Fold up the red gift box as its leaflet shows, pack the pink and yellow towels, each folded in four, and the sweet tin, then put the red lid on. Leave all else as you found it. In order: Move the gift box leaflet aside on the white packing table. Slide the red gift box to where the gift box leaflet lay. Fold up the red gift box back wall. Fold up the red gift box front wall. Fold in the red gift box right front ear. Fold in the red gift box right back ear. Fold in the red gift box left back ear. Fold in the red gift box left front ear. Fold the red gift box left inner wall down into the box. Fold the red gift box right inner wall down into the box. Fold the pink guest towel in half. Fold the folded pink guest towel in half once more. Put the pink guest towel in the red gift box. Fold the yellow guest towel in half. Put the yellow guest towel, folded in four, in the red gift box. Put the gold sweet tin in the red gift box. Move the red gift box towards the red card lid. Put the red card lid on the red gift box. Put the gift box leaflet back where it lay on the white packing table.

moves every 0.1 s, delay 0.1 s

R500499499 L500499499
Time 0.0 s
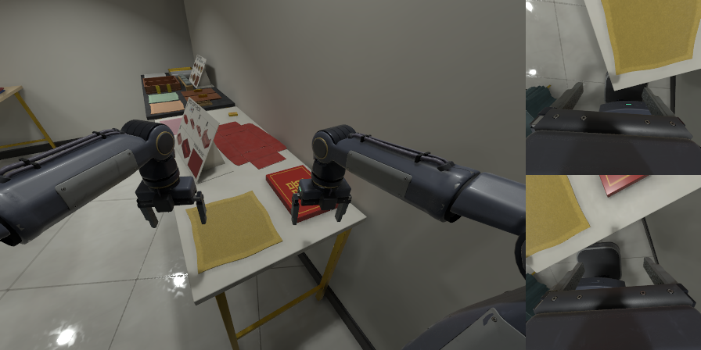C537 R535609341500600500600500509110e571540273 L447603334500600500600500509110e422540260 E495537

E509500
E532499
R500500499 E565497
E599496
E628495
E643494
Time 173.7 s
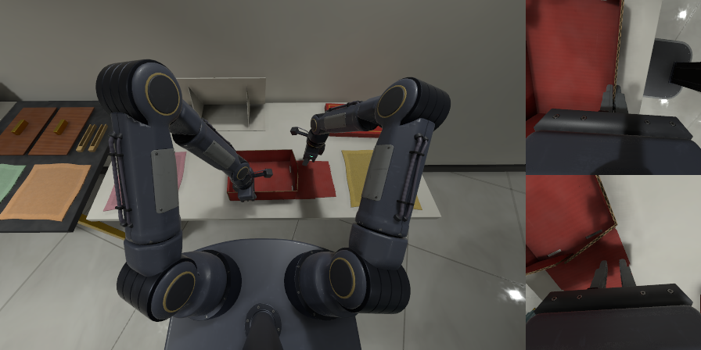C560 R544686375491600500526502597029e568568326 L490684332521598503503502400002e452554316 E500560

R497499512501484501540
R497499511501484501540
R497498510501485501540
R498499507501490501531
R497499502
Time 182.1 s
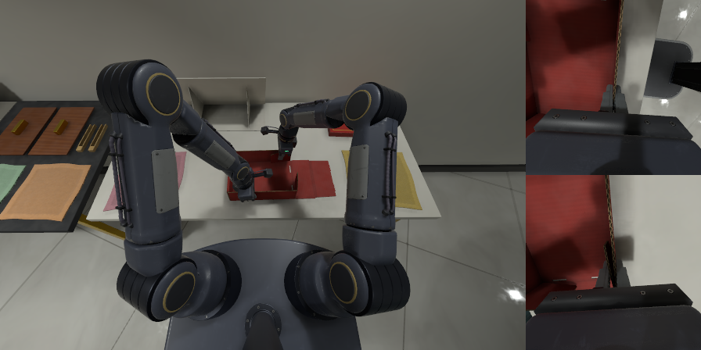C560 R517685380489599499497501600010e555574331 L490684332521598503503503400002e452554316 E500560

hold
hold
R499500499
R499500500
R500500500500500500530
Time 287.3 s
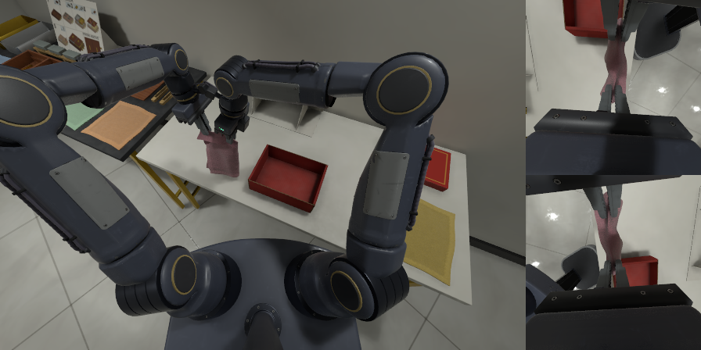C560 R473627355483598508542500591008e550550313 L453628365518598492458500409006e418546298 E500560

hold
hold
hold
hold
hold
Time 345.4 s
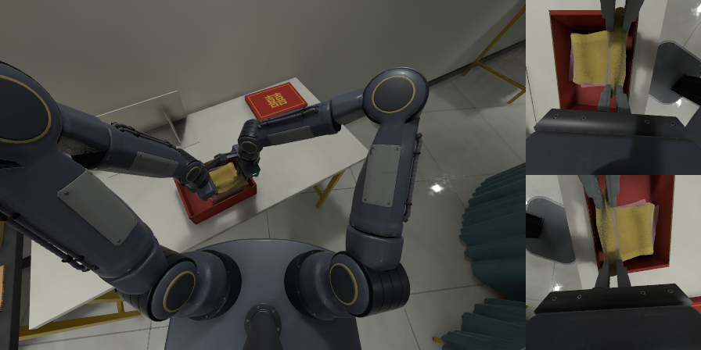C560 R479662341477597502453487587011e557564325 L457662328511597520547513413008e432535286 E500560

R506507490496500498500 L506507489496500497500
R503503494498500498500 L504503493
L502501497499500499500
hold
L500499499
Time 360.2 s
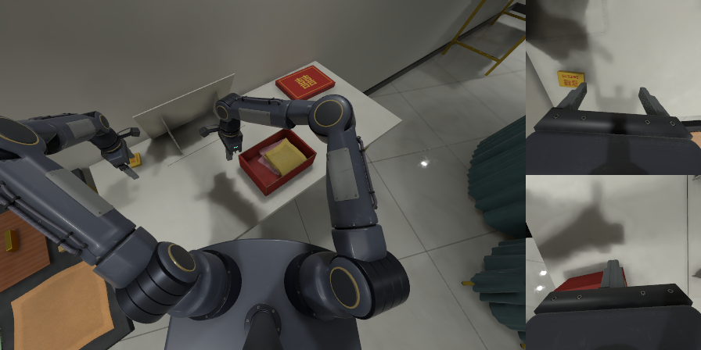C560 R466667365486598486452505588000e539586335 L371672359500600500544500410096e393565298 E500560

L476511531
L476511532
L475511532
L477510530
L485506519
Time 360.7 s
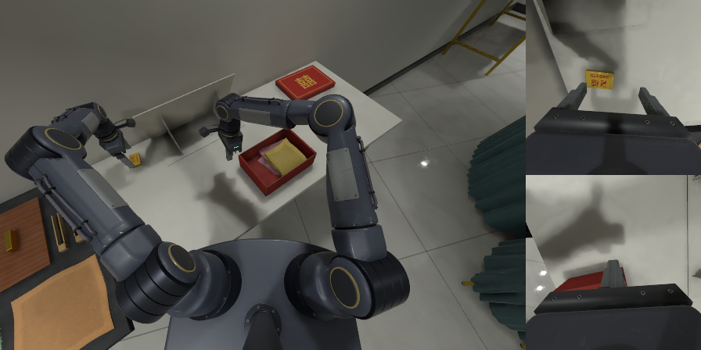C560 R466667365486598486452505588000e539586335 L357679377501600499544499410096e391590312 E500560

hold
hold
hold
hold
hold
L498515501500500500495
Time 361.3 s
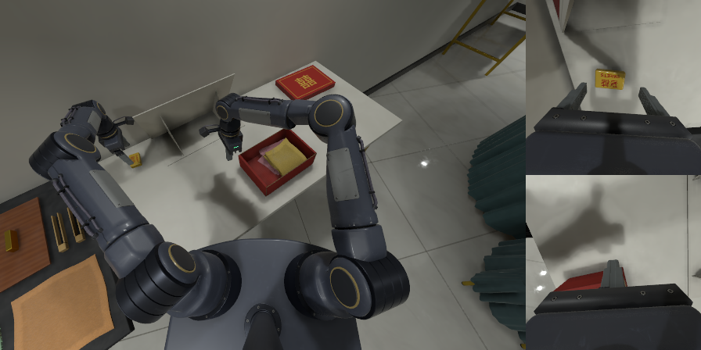C560 R466667365486598486452505588000e539586335 L355679378500600500544500410096e392593314 E500560

L497530503
L498532502
L499521501500500500497
L500513499
L501512499
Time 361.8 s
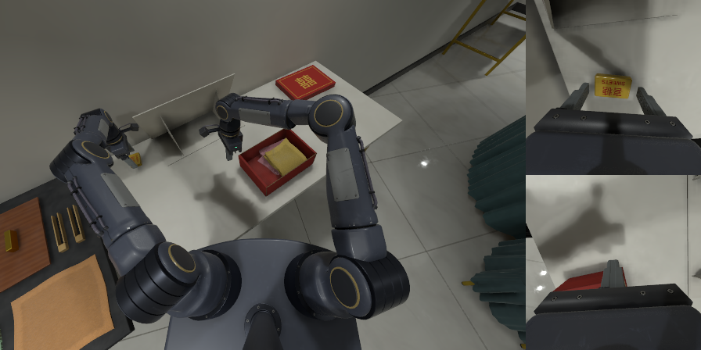C560 R466667365486598486452506588000e539586335 L354690379501600499544499410088e392604316 E500560

L501507499501500501500
hold
hold
L501499499500500500495
hold
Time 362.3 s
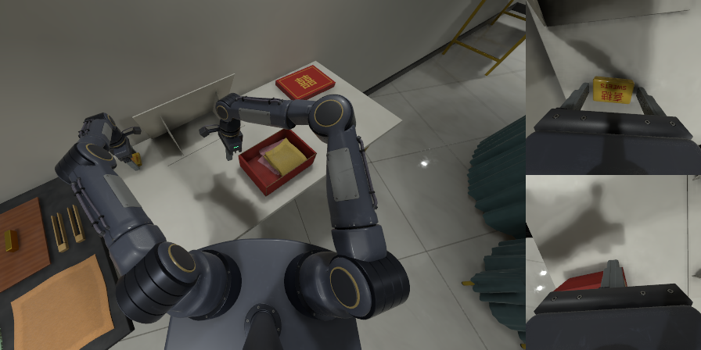C560 R466667365486598486452505588000e539586335 L354694380500600500544500410088e392606317 E500560

L502499499
hold
L502498499500500500495
L501498499500500500495
L501499499500500500495
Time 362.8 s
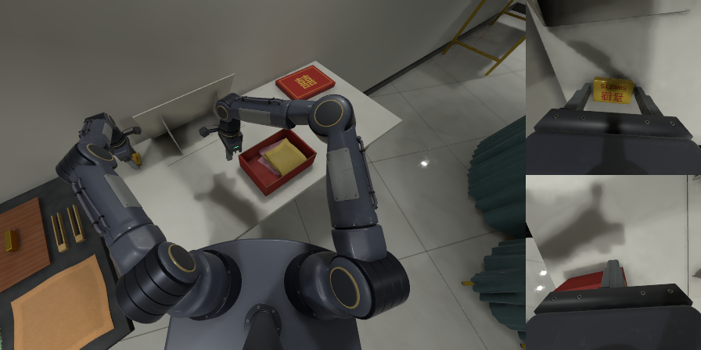C560 R466667365486598486452505588000e539586335 L354694380500600500544500410081e392606317 E500560

L501499498500500500495
L501499498500500500495
L501498498500500500495
L501499499500500500495
hold
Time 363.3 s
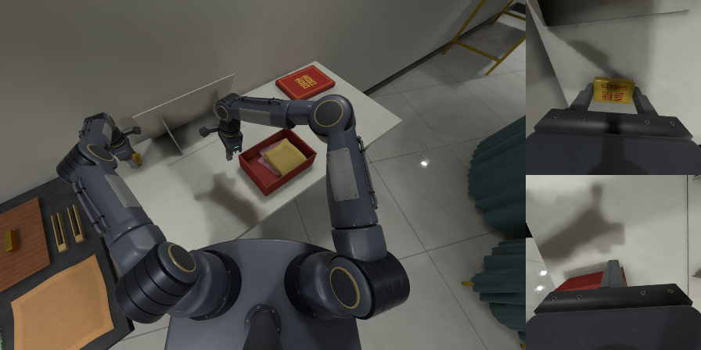C560 R466667365486598486452505588000e539586335 L354694380500600500544500410070e392606317 E500560

hold
L502499499500500500495
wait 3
R509499497500507499534 L501493498
R517499496500515498500 L502486497
R522498496500519498500 L502482497
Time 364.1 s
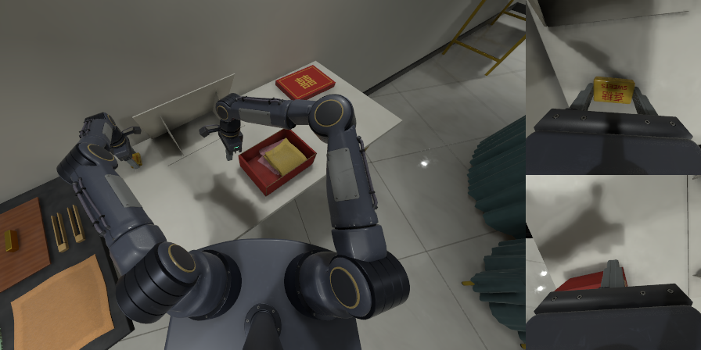C560 R467667364486598487455506589000e540585335 L354694380500600500544499410069e392606317 E500560

R522498495499519498500 L503481496
R522499495499519498500 L506480493
R522499495499519498500 L509477489
R521498495500519498500 L511476486
R522498496500519498500 L512476484
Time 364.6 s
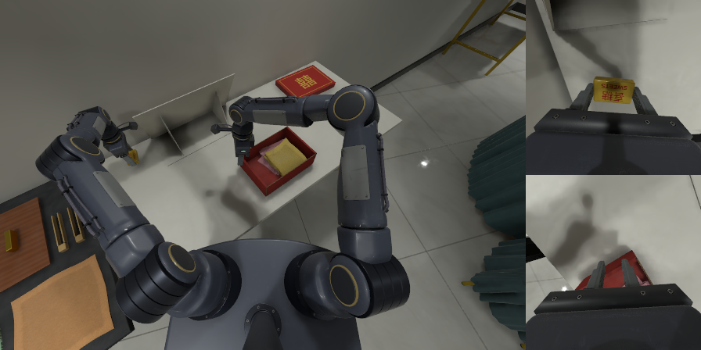C560 R477666363486599490487508599034e548577333 L356685377500600500544500410069e391594314 E500560

R522499496500519498500 L517480480
R522499496499519498500 L522484475
R522499495499519498500 L525486471
R522498495499519498500 L525486471
R522499495500519498500e511490493 L525486471
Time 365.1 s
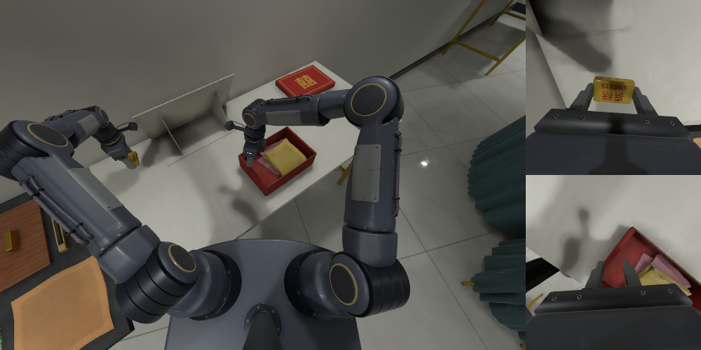C560 R488666361487599494521508597034e554570329 L365676367500600500544500410069e392575305 E500560

R522499495500519498500 L525486471
R522499495499518498500 L525487471500500500500
R522498495499518498500 L526487472
R522499496499519498500 L532490478500503500500
R522499496500519497500 L539492485500505500500
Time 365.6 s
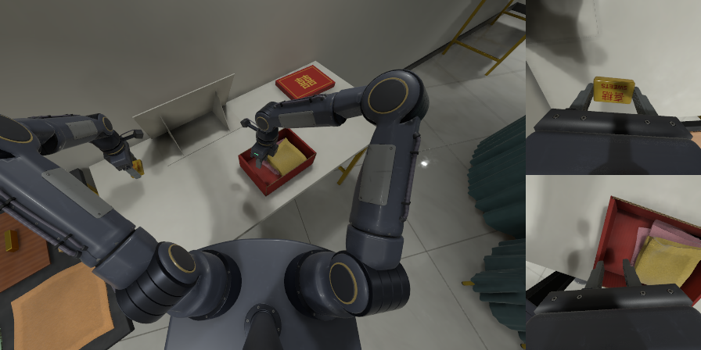C560 R498666359489599497553508585034e559564325 L378669353500600500544500410069e396560295 E500560

R522499496500519497500 L544494489500506500500
R521498495500519498500 L544494489500506500500
R522498495499519498500 L544494489500506499500e510489496
R522499495499518498500 L544494489500506499500e510490496
R522499495499518498500 L544494489500506500500e512490498
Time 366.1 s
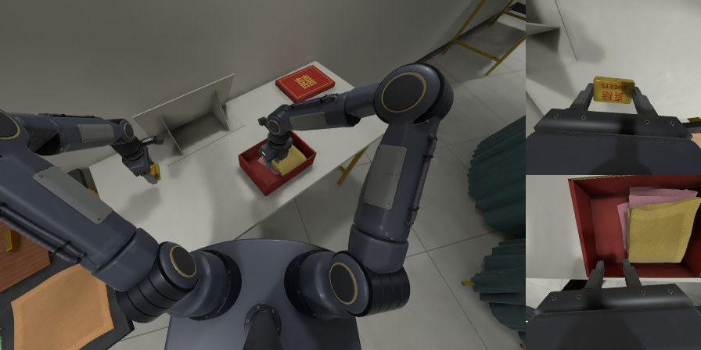C560 R509665357493600500578506562034e562558320 L398666347500600500535500406069e403551292 E500560

R522499495500519498500 L544495490500506500500
R522499495500519498500 L546496495500506500500
R521499495500518498500 L548498500500505500500
R521499495499518498500 L551499503499506500500
R522498495499519498500 L551500504500506500500
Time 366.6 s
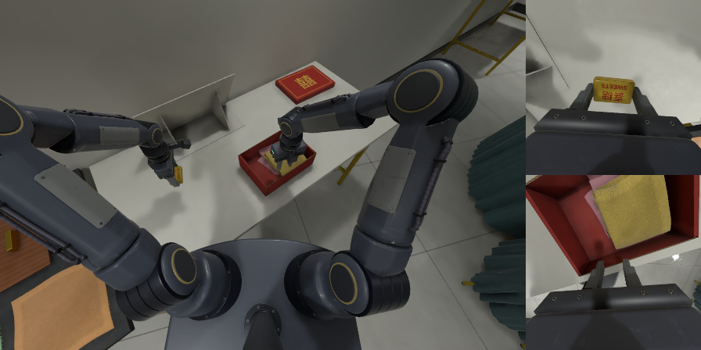C560 R520665355496600501594503533034e564553315 L421665344500600500525500403069e409547293 E500560

R522499495499519498500 L550500504500506499500
R520499495500517497500 L549499503500505499500
R513499496500511498500 L550499503500506500500
L550499503500506500500
R501499499500501500500 L550499504500506500500
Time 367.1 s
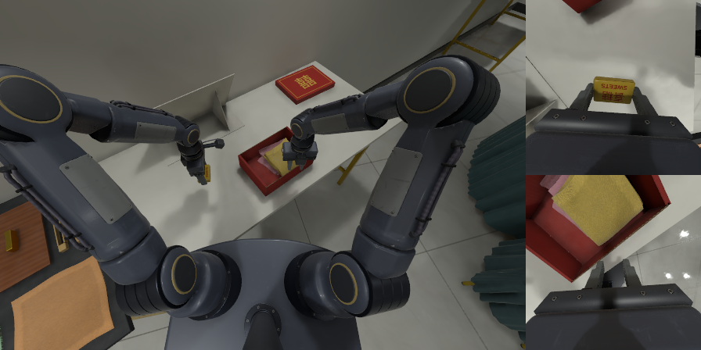C560 R530665353500600500600500504034e565550311 L447665346500600500515500401069e419548302 E500560

L550499504500506499500
L549499504501506499500
L546499503501505500500
L530499501500503500500
L512499500
